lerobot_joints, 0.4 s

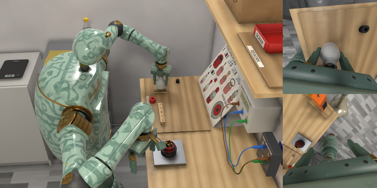R joints 135 77 -97 128 -117 137 -147, 333 -333 312, 0 0 -100, -50 -87 0, 110. L joints 108 84 -119 109 109 -85 130, 390 457 58, 0 0 -100, 98 -18 0, 58. Torso joints 306. Base. Camera 386 -1090 1216, -6 78 -63, 100 6 -2
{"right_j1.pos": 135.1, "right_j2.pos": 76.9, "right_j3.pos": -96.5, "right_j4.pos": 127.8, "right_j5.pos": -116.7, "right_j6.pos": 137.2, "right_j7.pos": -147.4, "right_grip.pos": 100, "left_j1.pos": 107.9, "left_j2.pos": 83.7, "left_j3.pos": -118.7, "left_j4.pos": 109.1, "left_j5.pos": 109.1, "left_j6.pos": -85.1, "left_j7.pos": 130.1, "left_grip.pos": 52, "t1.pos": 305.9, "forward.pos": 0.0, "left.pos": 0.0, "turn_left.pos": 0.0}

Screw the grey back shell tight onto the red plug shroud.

{"right_j1.pos": 135.0, "right_j2.pos": 76.9, "right_j3.pos": -96.6, "right_j4.pos": 127.8, "right_j5.pos": -116.7, "right_j6.pos": 137.1, "right_j7.pos": -147.4, "right_grip.pos": 100, "left_j1.pos": 109.7, "left_j2.pos": 73.7, "left_j3.pos": -118.5, "left_j4.pos": 118.3, "left_j5.pos": 110.0, "left_j6.pos": -87.2, "left_j7.pos": 149.4, "left_grip.pos": 41, "t1.pos": 306.5, "forward.pos": -0.1, "left.pos": 0.0, "turn_left.pos": 0.0}
